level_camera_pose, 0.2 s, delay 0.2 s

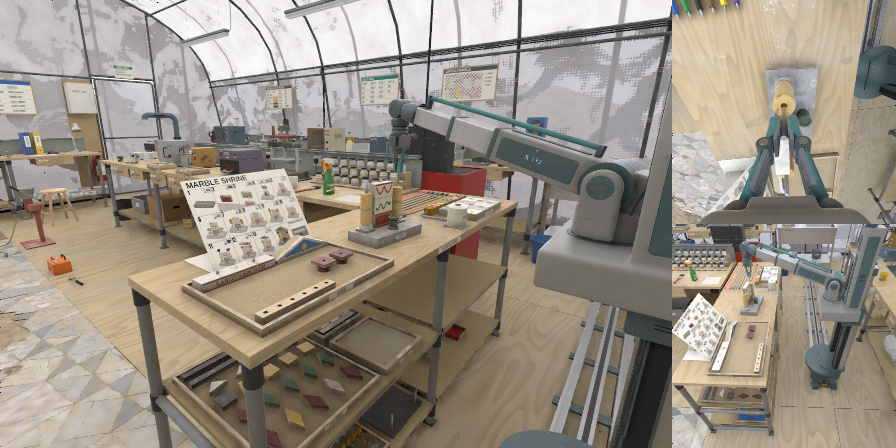R 247 177 1443, 0 100 0, 70 0 -71, 9. Base. Camera 1294, 0 27 96, 100 0 0
R562544611500600500570500429009 B500500500

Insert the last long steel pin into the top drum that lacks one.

R562546611500600501570500429000
